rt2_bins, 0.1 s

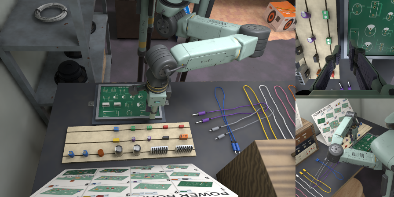R 646 -4 65, 1 -1 -100, -97 -25 0, 18. Base. Camera 1051 11 694, -59 -5 -81, -18 98 6

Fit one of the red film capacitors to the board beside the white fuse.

0 130 147 128 128 128 128 216 128 128 128
